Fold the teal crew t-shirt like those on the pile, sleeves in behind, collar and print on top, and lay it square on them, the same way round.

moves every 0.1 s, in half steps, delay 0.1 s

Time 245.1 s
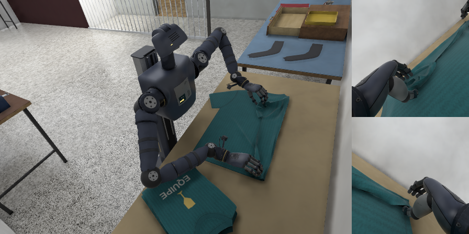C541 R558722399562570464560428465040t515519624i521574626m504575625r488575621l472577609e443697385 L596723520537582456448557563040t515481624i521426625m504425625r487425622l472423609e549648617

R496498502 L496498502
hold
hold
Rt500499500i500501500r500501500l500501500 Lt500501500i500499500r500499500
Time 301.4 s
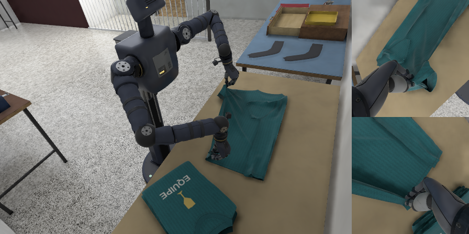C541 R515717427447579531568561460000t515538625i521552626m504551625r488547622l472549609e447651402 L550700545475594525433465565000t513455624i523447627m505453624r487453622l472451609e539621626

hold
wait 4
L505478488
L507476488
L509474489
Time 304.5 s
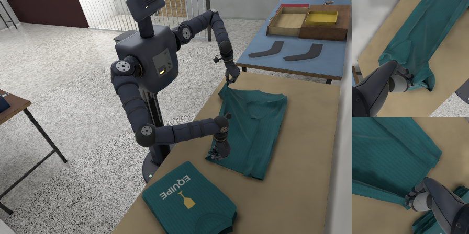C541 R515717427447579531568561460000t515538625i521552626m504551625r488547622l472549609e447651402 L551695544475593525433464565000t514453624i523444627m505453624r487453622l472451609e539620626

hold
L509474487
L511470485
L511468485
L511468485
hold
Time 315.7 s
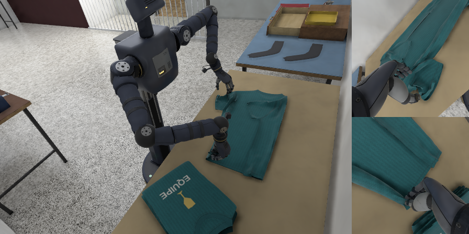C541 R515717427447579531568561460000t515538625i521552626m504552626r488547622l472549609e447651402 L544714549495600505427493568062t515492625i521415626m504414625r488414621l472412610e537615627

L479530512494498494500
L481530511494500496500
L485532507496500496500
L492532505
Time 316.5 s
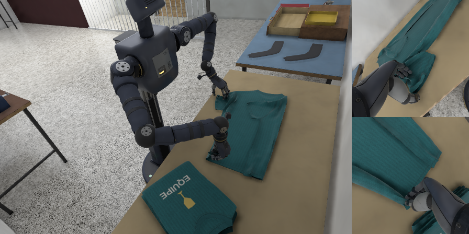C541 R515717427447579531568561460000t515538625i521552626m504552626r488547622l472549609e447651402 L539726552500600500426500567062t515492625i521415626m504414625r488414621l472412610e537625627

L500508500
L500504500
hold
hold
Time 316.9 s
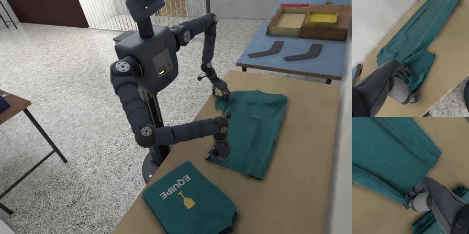C541 R515717427447579531568561460000t515538625i521552626m504552626r488547622l472549609e447651402 L539728551500600500426500567062t515492625i521415626m504414625r488414621l472412610e537627627

Lr499501500
Lt500499500m500502500r499502500
Lt500496500i500503500m500505500r500505500l500504500
Lr500505500
Lt500496500i500503500m500505500r500505500
Lt500496500i500504500m500505500r500505500l500503499
Lt500496500i500504500m500505500r500505500l500503500
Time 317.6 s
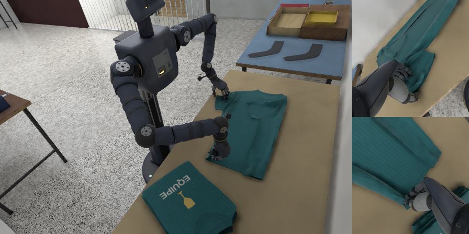C541 R515717427447579531568561460000t515538625i521552626m504552626r488547622l472549609e447651402 L539728551501600500426500567055t515488625i521418626m504419626r487419621l472416610e537627627

Lt500496500i500505500m500505500r500505500l500504500
Lt500496500i500506500m500505500r500505500l500505500
Lt500496500i500506500m500506500r500505500
Lt500496500i500507500m500506500r500505500l500504500
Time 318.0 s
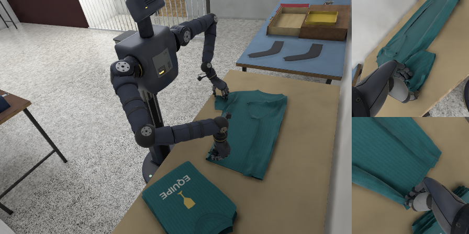C541 R515717427447579531568561460000t515538625i521552626m504552626r488547622l472549609e447651402 L539728551500600500426500567044t515484625i521424626m504425626r487425621l472421609e537627627

Lt500496500i500507500m500506500r500505500l500505500
Lt500495500i500507500m500506500r500505500l500505500
Lt500495500i500507500m500506500r500505500l500505500
Lt500495500i500507500m500506500r500505500l500505500
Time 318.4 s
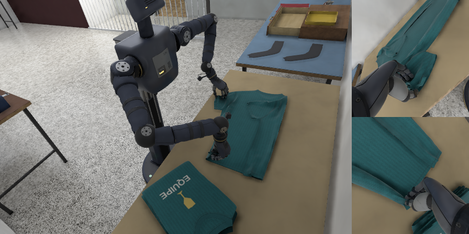C541 R515717427447579531568561460000t515538625i521552626m504552626r488547622l472549609e447651402 L539728551501600500426500567032t515479625i521432626m504433626r487432621l472427609e537627627

Lt500495500i500507500m500506500r500505500l500505500
Lt500495500i500508500m500506500r500505500l500505500
Lt499494499i500508499m500506499r500505500l500505500
Lt499494499i500508499m500506499r500505500l500505500
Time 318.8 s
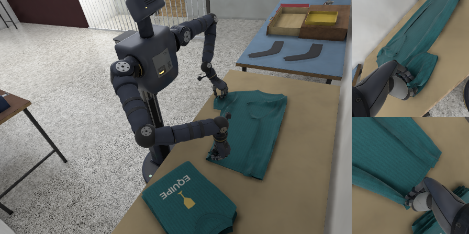C541 R515717427447579531568561460000t515538625i521552626m504552626r488547622l472549609e447651402 L539728551501600500426500567018t516473625i521441626m504440626r487438622l472433609e537627627

Lt500495500i500507499m500506500r500505500l500505500
Lt500496500i500506499m500505500r500505500l500505500
Lt500496500i500505499m500505500r500505500l500506500
Lt500495500i500504499m500506500r500505500l500506500
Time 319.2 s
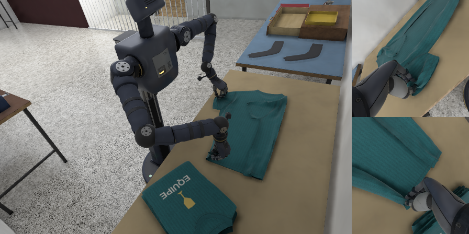C541 R515717427447579531568561460000t515538625i521552626m504552626r488547622l472549609e447651402 L539728551501600500426500567005t515468624i521449625m504446626r487444622l472440609e537627627

Lt500494500m500506500r500505500l501506500
Lt500493499r500506500l501506500
Li500502499m501504498l500506500
Lt502476491i499512495m502508495
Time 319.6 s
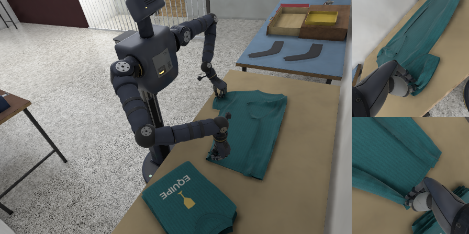C541 R515717427447579531568561460000t515538625i521552626m504552626r488547622l472549609e447651402 L539728551501600500426500567002t515467625i521450625m503450627r487450622l472447610e537627627

Lt505462482i497520491m502513493
Lt506455474i496525487m501515491
Li495524487
Lt506454474i496524487
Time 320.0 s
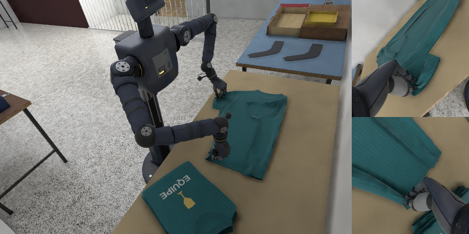C541 R515717427447579531568561460000t515538625i521552626m504552626r488547622l472549609e447651402 L539728551501600500426500567000t515465625i522451625m504451626r487452622l472451609e537627627

hold
hold
Li497526486
hold
hold
Li497526486
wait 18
L496500504
L490498505
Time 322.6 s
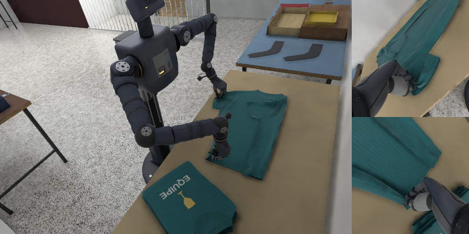C541 R515717427447579531568561460000t515538625i521552626m504552626r488547622l472549609e447651402 L539728551501600500426500567000t515464625i521450626m505451626r487452622l472451609e537627627

L487498507
Rm501486493 L487498507
L490500505
Lr502507496
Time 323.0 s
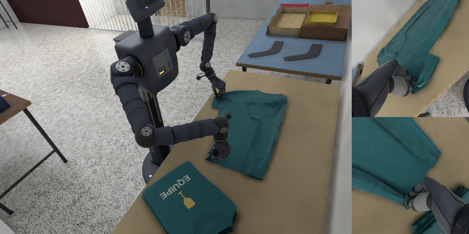C541 R515717427447579531568561460000t515538625i521552626m505552626r488547622l472549609e447651402 L537727553501600500426501567000t515463625i521450626m505450627r487451622l472451609e537626627

L496500502
hold
L498500502r501503499
hold
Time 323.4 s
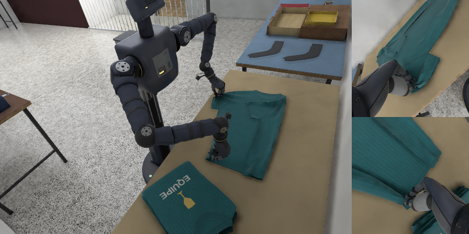C541 R515717427447579531568561460000t516538626i521552626m508551626r488547622l472549609e447651402 L537727553501600500426501567000t515463625i521450626m505450626r488456620l472451609e537626627

L498500502
L494500504
L489500507
L487500509
L487500507
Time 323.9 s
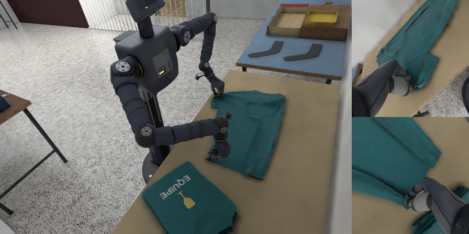C541 R515717427447579531568561460000t516538626i521552626m508551626r488547622l472549609e447651402 L535727554501600500426500567000t515463625i521450626m505450626r489456620l472451609e537625628

hold
hold
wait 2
L498500502
L494500506
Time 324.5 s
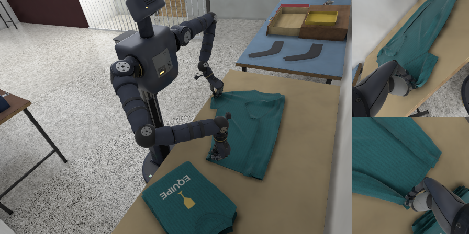C541 R515717427447579531568561460000t516538626i521552626m508551626r488547622l472549609e447651402 L534727554501600500426501567000t515463625i521450626m505450627r489457620l472451609e536625628

L487500507
L485500509
L485500509
hold
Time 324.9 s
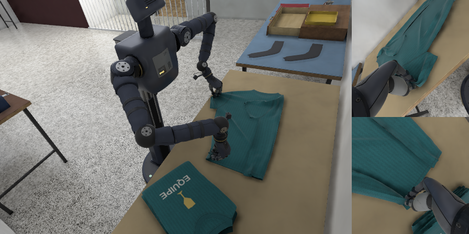C541 R515717427447579531568561460000t516538626i521552626m508551626r488547622l472549609e447651402 L533727555501600500426501567000t515463625i521450626m505448627r489457620l472451609e536625628

L492500503
Lm500518490
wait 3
L489500507
L483500511
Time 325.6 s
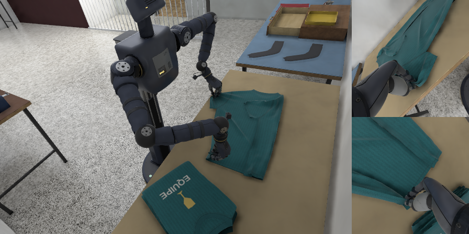C541 R515717427447579531568561460000t516538626i521552626m508551626r488547622l472549609e447651402 L532727556501600500426501567000t515463625i521450626m505448628r489457620l472451609e536625628

L481500513
L481502511t507456474
L483502509
Lm501523488
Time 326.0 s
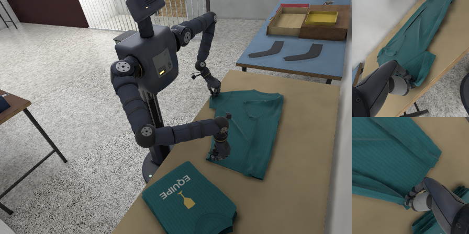C541 R515718427447579531568562460000t516538626i522552626m508551626r488547622l472549609e447651402 L530727557502600500426501567000t512460624i521450626m505443629r489458619l472451609e536625628

hold
hold
hold
L492502505498500500500
L494502506494500496500
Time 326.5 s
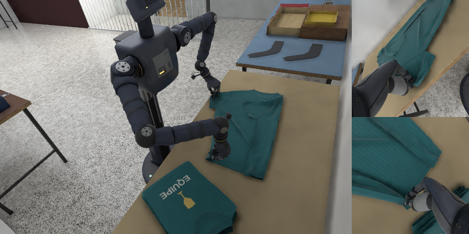C541 R515718427447579531568562460000t516538626i522552626m508551626r488547622l472549609e447651402 L530727557502600499426502568000t510458623i521450626m503442630r489458619l472451609e536625628

L496504506491498491500
L498502504489498487500
L498502504485498485500t511461476
L498502504483498483500
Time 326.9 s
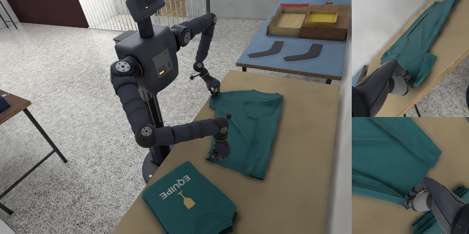C541 R515717427447579531568561460000t516538626i522552626m508551626r488547622l472549609e447651402 L531727557510599492427513567000t510458623i521450625m503443630r489458619l472451609e536626628

L498502504481500481500
L496502504482500479500
L496500504482498479500
L496500504482498479500
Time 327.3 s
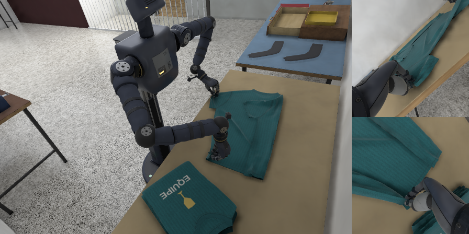C541 R515717427447579531568561460000t516538626i522552626m508551626r488547622l472549609e447651402 L531727556525594478430533564000t510458623i521450625m503444629r489458619l472451609e534631629

L494502504480500478500
L494502504480500478500
L494502504481500481500
L494500504485500483500
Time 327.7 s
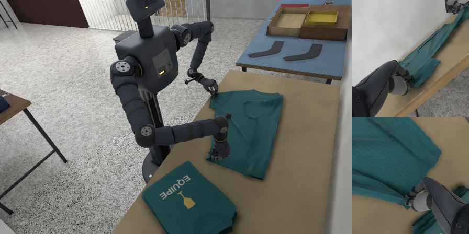C541 R515717427447579531568561460000t516538626i522552626m508551626r488547622l472549609e447651402 L531727557537587467436550558000t510457623i521451625m503444629r489458619l472451609e531639629

L494500504489500487500
L496500502493500491500
L498500502496500496500
hold
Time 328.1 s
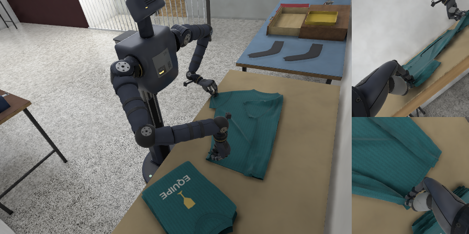C541 R515717427447579531568561460000t516538626i522552626m508551626r488547622l472549609e447651402 L530727557545579459442561554000t510457623i521451625m503444629r489458619l472451609e528644629

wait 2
L496500502
L494500504
L492500503
L492498503
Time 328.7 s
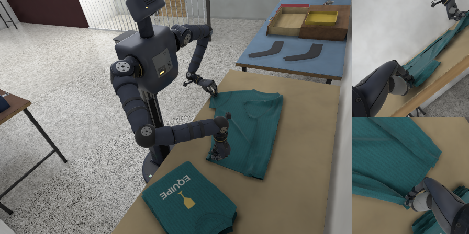C541 R515717427447579531568561460000t516538626i522552626m508551626r488547622l472549609e447651402 L530727557546579459442562553000t510457623i521451625m503444630r489458619l472451609e528644629

L494498504
hold
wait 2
L494500504
L492500505
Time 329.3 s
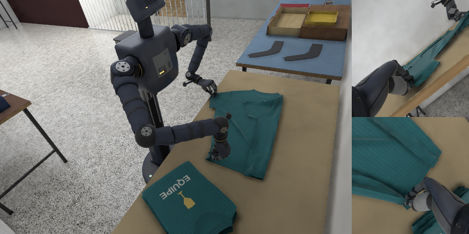C541 R515717427447579531568561460000t516538626i522552626m508551626r488547622l472549609e447651402 L529727557546579458442562553000t510457623i521451625m503443630r489458619l472451609e528644629

L490500505
L490498505
L492498505
hold
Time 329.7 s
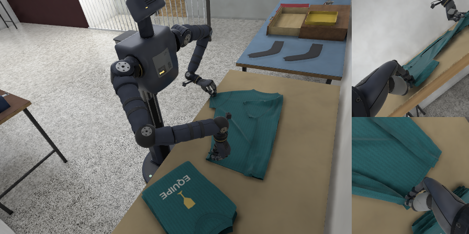C541 R515717427447579531568561460000t516538626i522552626m508551626r488547622l472549609e447651402 L528727558546578458442562553000t509457623i521451625m503443630r489458619l472451609e528644629

hold
L492500505
L487500507
L487498507
L487498507
hold
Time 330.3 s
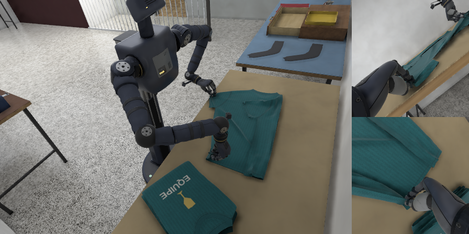C541 R515718427447579531568562460000t516538626i522552626m508551626r488547622l472549609e447651402 L528727558546578458442562553000t509457623i521451625m503442630r489458619l472451609e527645629

hold
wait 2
L487498507
L485498509
L485500509
